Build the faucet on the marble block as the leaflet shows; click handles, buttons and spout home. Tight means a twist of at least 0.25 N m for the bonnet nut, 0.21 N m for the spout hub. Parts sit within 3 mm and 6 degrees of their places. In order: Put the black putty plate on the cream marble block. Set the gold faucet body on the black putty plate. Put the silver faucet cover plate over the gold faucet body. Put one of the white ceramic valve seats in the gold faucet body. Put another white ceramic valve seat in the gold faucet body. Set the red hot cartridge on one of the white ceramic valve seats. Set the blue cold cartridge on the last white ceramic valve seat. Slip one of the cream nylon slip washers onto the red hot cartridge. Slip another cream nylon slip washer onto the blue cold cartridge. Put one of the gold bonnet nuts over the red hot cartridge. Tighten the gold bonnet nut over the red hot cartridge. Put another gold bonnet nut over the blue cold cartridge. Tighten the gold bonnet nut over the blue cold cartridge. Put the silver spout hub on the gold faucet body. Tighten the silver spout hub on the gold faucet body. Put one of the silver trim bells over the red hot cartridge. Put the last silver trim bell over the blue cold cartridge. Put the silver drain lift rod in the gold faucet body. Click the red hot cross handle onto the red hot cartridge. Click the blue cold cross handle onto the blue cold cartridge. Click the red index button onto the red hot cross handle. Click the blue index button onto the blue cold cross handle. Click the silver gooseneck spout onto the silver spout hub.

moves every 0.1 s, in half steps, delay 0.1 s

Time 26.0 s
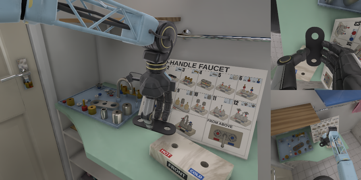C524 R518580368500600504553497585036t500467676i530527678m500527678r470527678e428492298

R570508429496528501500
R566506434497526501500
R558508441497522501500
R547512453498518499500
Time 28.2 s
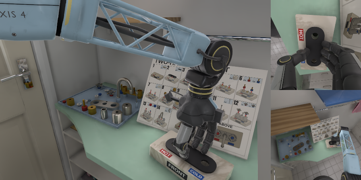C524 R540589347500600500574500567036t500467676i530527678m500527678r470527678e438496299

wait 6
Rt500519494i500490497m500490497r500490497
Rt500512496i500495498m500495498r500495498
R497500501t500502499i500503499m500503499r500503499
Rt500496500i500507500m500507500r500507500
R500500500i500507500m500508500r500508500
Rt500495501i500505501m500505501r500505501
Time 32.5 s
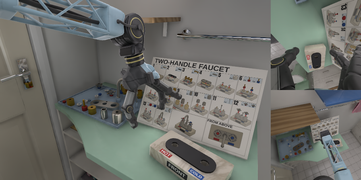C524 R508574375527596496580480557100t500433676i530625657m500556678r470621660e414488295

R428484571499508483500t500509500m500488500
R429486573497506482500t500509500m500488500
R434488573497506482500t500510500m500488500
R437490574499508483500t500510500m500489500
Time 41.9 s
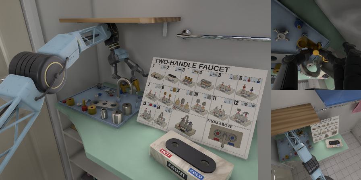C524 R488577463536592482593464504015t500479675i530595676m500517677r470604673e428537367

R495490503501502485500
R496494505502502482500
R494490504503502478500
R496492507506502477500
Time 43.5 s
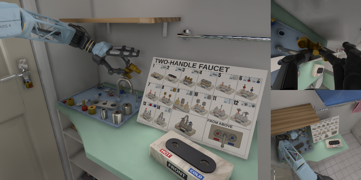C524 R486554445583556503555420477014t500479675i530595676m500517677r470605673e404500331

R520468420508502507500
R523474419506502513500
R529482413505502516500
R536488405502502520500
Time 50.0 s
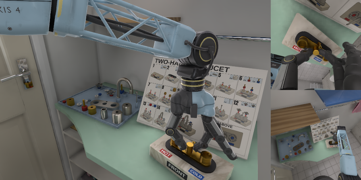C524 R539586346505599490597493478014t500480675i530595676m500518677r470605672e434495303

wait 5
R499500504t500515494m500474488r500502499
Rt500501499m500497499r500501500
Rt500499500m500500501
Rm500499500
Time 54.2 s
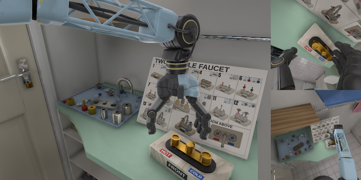C524 R527577357506599491600494496118t500426677i530566678m500567678r470568678e427493302

R447502550501478503500t500507499i500489500m500489500r500489500
R448502548501476503500t500508499i500489500m500489500r500489500
R448502548501476503500t500508499i500489500m500489500r500489500
R447504550501476503500t500509500i500488500m500489500r500489500
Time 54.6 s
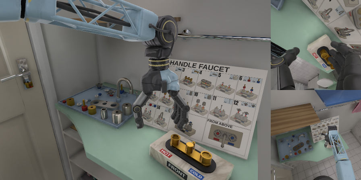C524 R516578368506600493599495514095t500435676i530553678m500553678r470555678e423492302

R447504550501476503500t500510500i500488500m500489500r500488500
R448504548501476503500t500511500i500488500m500489500r500488500
R448504548501478503500t500511500i500489500m500488500r500488500
R450502549499478502500t500510500i500495500m500495500r500495500
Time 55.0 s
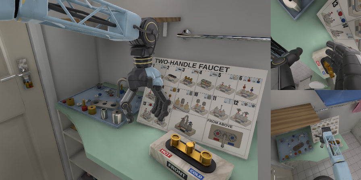C524 R505579379506600494595496531071t500446676i530539678m500540679r470540678e420491302

R449504551500476500500t500510500i500496500m500495500r500495500
R450504549502476501500t500511500r500496500
R448504548501476503500t500512500
R450506549501476503500t500506499i500496499m500495499r500496499
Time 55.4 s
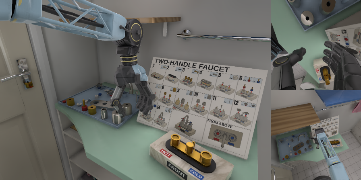C524 R495579388506600495589497546056t500456676i530535678m500536679r470536678e419491304

R449506551501476503500t500501500i500499500m500499500r500499500
R449506551502476501500t500502500
R450506549502476501500t500506499i500498499m500498499r500498499
R449508551501476503500t500515496i500493498m500493498r500493498
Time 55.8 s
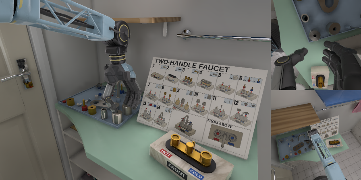C524 R482581400506600497577497563048t500462676i530534678m500534678r470534678e417492307

R452508549501478503500t500501500i500501500m500501500r500501500
R451510551502478501500
R453510552502476501500
R455512552499476502500t500497501
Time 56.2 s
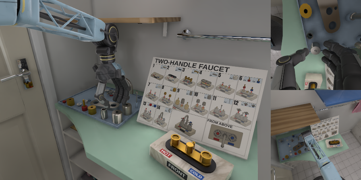C524 R472583412506600499565497576046t500464675i530534678m500534678r470534678e417493312

R456512555499476502500
R460510556501478503500
R462508557501478503500
R467508554501478503500
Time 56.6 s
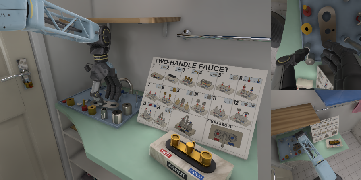C524 R463585424504600499551499586048t500463676i530534678m500534678r470534678e418496319

R473504550502482501500
R477500545502484501500
R480498542499486502500
R485498537499488502500
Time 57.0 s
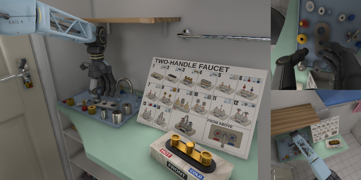C524 R457585434504600500540499592048t500463676i530534678m500534678r470534678e420500326

R487500532499488502500
R487500525501490503500
R492502518
R496502511500498500500
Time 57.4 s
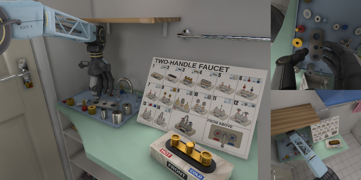C524 R455586440502600500533500594048t500463676i530534678m500534678r470534678e421502331

R498502506500498500500
R499500502
hold
hold
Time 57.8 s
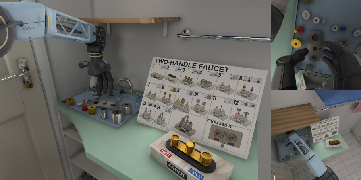C524 R455586441502600500532500595048t500463676i530534678m500534678r470534678e421503331

hold
R501512498501500503500
R503524499501500504500
R503530499501500504500
R500532500
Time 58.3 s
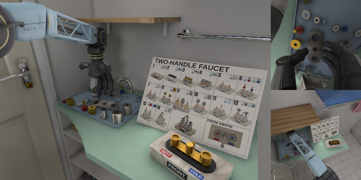C524 R455589441500600500532500595048t500463676i530534678m500534678r470534678e422503332

R501528498
R500522500
R500514500
R500510500
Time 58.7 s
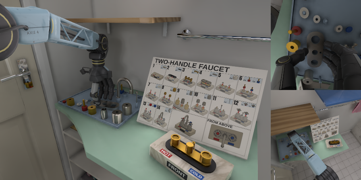C524 R455595441500600500532500595048t500463676i530534678m500534678r470534678e423504332

hold
hold
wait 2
R501502498
hold
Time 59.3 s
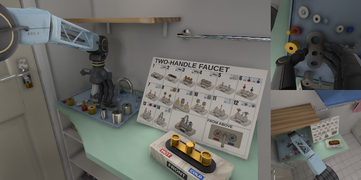C524 R455596441500600500532500595048t500463676i530534678m500534678r470534678e423504332

R500502500
Rt500503500i500497500m500496500r500497500
Rt500505500i500495500m500495500r500495500
Rm500495500
R500502500t500505500i500496500m500495500r500495500
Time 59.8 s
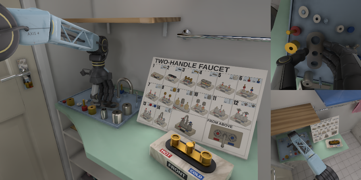C524 R455596441500600500532500595041t500466676i530530678m500531678r470531678e423504332

Rt500505500i500496500m500495500r500495500
Rt500505500i500496500m500495500r500495500
Rt500501500i500501500m500494500r500499500
Rt500506498i500497499m500496499r500497499
Rt500517494i500491497m500490497r500491497
R501502498t500528489i500485496m500485495r500485496
Rt500531487i500483495m500483494r500483495
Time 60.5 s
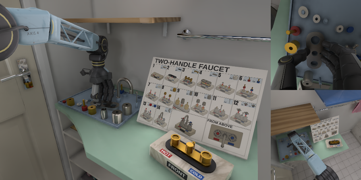C524 R455596441500600501532499595036t500469676i530529678m500529679r470529678e422504332

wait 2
R499484496
R502464488500502500500
R508450469503506497500
R518448447506510494500
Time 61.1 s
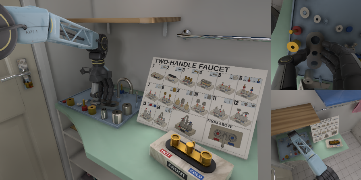C524 R455591439500600501533499594036t500469676i530529678m500529679r470529678e421501328

R528450429508512494500
R539456420508512494500
R551464418506514496500
R558468416503514499500
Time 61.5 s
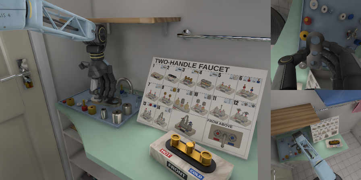C524 R461582426504600506540492591036t500469676i530529678m500529679r470529678e417495315

R566476417500514500500
R571482420500512500500
R575486422499512502500
R577488422497512501500
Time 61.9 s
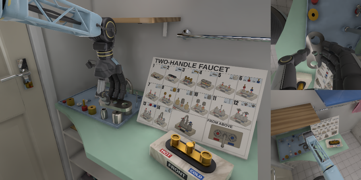C524 R477577406506600508550490586036t500469676i530529678m500529679r470529678e415490302

R576490424497512501500
R578492425497512503500
R580492425497512503500
R579494427497512503500
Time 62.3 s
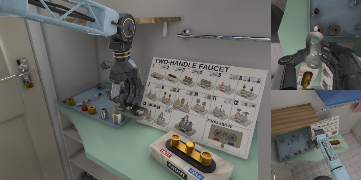C524 R494575389504600506558492581036t500469676i530529678m500529679r470529678e417489298

R577494427497512503500
R580494425497512501500
R580494425496512501500
R579496427495512503500
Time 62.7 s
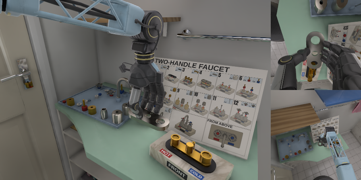C524 R511573373502600505565495576036t500469676i530529678m500529679r470529678e423490297

R579498427495512503500
R577500429497512501500
R568500436497510501500
R558504448497508501500
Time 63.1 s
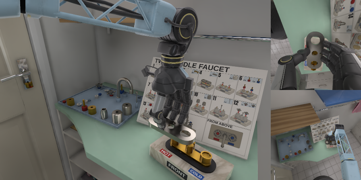C524 R528573357500600502572498569036t500469676i530529678m500529679r470529678e430493297

R544508462496506501500
R530514472
R517522487498502499500
R504524493
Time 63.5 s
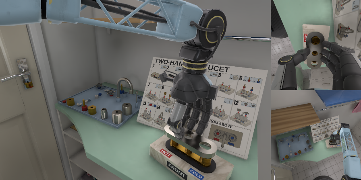C524 R537576350499600500574500567036t500469676i530529678m500529679r470529678e435494298

R500516500
hold
hold
hold
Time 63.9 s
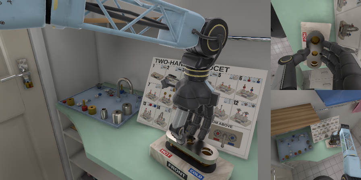C524 R537579350500600500575500567036t500469676i530529678m500529679r470529678e435495298

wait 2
R500502500503500499500
R500506500
R501508498
R500508500
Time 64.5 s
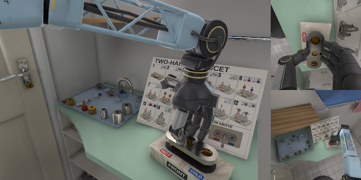C524 R537580349500600501575499567036t500469676i530529678m500529679r470529678e435494298

R500510500
R500510500
R500510500
R500510500
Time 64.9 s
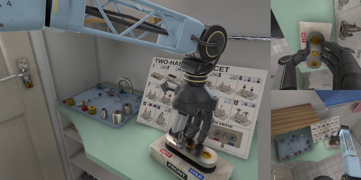C524 R537582350500600501575499567036t500469676i530529678m500529679r470529678e435494298

R500510500
R500510500
R500510500
R500512500
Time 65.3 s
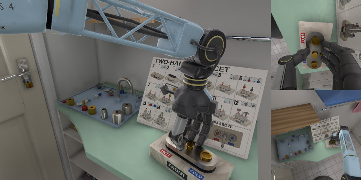C524 R537585350500600501575499567036t500469676i530529678m500529679r470529678e436495298

R500510500
hold
hold
R500500500
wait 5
Rt500529488i500485495m500484495r500485495
Rt500517494i500492497m500492497r500492497
Rt500501499i500502499m500502499r500502499
Rt500494500i500506500m500506500r500506500
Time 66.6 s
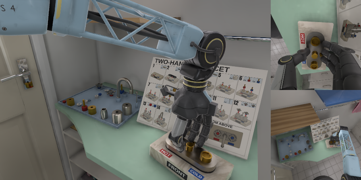C524 R537585350500600501575499567036t500469676i530529678m500529678r470529678e436495298

Rt500493500i500506500m500506500r500506500
Rt500493500
Ri500502500m500502500r500501500
Rt500499500
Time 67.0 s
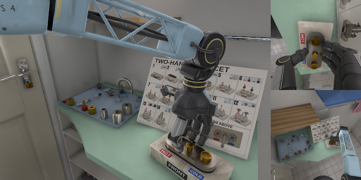C524 R537585350500600501575499567049t500463676i530535678m500535678r470535678e436495298

R500496500
R500486500
R498484499
R498490499
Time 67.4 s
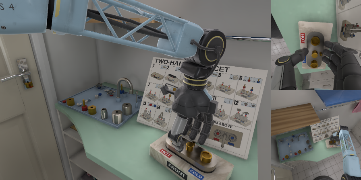C524 R537583350500600501575499567049t500463676i530535678m500535678r470535678e435495298

hold
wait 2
Rt500493503i500510503m500506502r500511503
Rt500476506i500534503m500524504r500535503
Rt500459504i500568492m500542503r500569492
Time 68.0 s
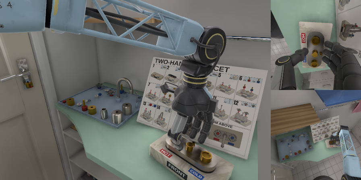C524 R537583350500600501575499567056t500459677i530541680m500539680r470541680e435495298

Rt500456499i500574479m500544498r500574478
Rt500468496i500546482m500532495r500546482
Ri500517490r500518489
Rt500488496i500511491r500511491
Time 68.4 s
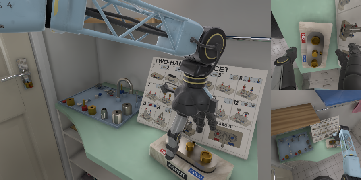C524 R537583350500600501575499567148t500415679i530615665m500586679r470616664e435495298

Rt500493497r500508493
Rt500497498m500499500
R497492501t500504499m500495500
R494484506500502500500t500507500m500492500
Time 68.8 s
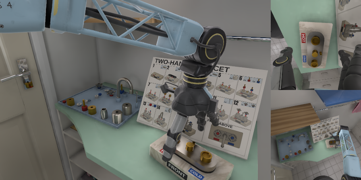C524 R537583350500600501575499567152t500408676i530624658m500589678r470624657e435495298

R485484514500504500500t500509500m500490500
R477488520500506500500t500510500m500490500
R466490525500508500500t500509500m500490500
R460490531502510501500t500508499m500490499
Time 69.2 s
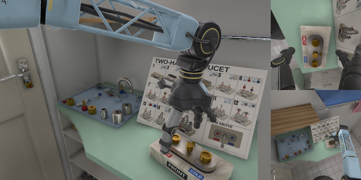C524 R533580353500600501577499564132t500420677i530625657m500576679r470625657e432493298

R454494535502512501500t500506499m500489499
R451496540500514500500t500506500m500489500
R446496541500514500500t500507500m500489500
R446498543503514499500t500508500m500489500
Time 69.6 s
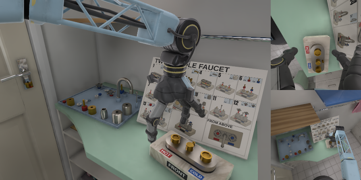C524 R523579361501600502583498556112t500428676i530625657m500563678r470625657e426491298

R448498542503514499500t500509500m500489500
R447498544502514501500t500509500m500489500
R447500544501512503500t500509499m500489500
R446500541502512501500t500509499m500489500
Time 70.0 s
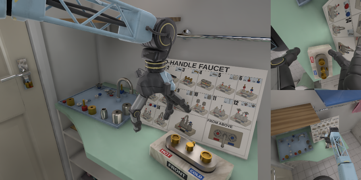C524 R511578370502600503588497547089t500437676i530625657m500549678r470625657e421490298

R446500541502514501500t500509500m500488500
R446498543502514501500t500510500m500488500
R447500544502514501500t500510500m500488500
R447500544502514501500t500511500m500490500
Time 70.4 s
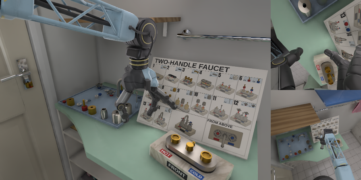C524 R499578379502600504593497537064t500447676i530625657m500535678r470625657e417489298

R448500542502514501500t500511500m500495500
R447500544502512501500t500512500m500497500
R446500543502512501500t500512500
R447502544500514500500t500512500
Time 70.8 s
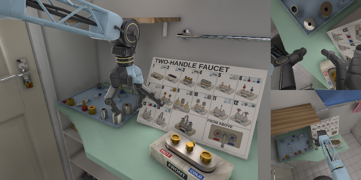C524 R488578389502600504596497527044t500460676i530625657m500528678r470625657e414489299

R448500542500514500500t500502500m500495499r500499501
R447500544502512501500t500510497i500497502m500482494r500495504
R447500544502512501500t500502500i500500499m500501500r500501500
R449502546501514503500t500502500i500501499m500501501r500501499
